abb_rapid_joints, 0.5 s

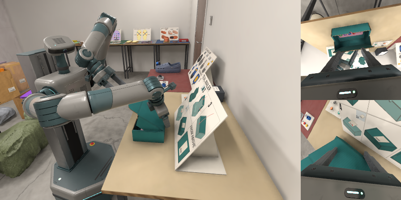R joints 111 29 -104 75 -46 69 1, 706 -72 908, 0 56 -83, 61 -66 -44, 110. L joints 149 -5 -109 104 -78 75 112, 535 -104 1021, 70 14 -70, -20 98 0, 84. Torso joints 456. Base. Camera 893 -749 1367, -31 83 -46, 94 33 -4
T_ROB_R: MoveAbsJ [111.2,29.3,-103.8,74.5,-46.0,69.3,1.5], vmax, fine, tool0;
T_ROB_R: g_MoveTo 109.6;
T_ROB_L: MoveAbsJ [149.2,-5.2,-109.4,104.1,-78.1,74.8,112.4], vmax, fine, tool0;
T_ROB_L: g_MoveTo 84.0;
Set_torso [455.7];
Set_base [0.0,0.0,0.0];

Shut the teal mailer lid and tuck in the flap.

T_ROB_R: MoveAbsJ [111.1,29.2,-104.0,74.3,-46.3,69.6,1.1], vmax, fine, tool0;
T_ROB_L: MoveAbsJ [147.0,-6.6,-111.4,106.4,-81.3,72.6,116.6], vmax, fine, tool0;
